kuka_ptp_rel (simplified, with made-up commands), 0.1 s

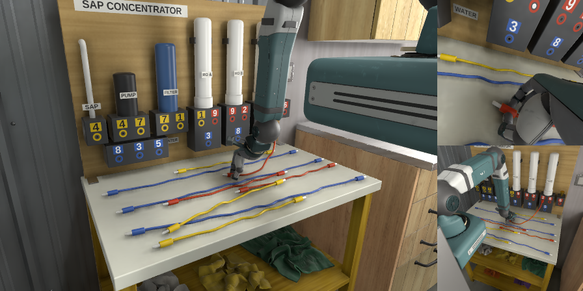R joints 4 77 99 -35 31, 596 -5 -3, 13 30 -94, 88 -47 -3, 2, tips 18 34 106, 19 58 108, 7 44 66. Torso joints 877. Camera -136 478 404, 82 -48 -32, -51 -86 1

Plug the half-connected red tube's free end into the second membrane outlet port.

PTP_REL {A1 -0.04, A2 0.56, A3 0.34, A4 -2.24, A5 3.52}
GRIP(0.0)
SET_middle({middle_x 0.0, middle_y 0.0, middle_z -2.4})
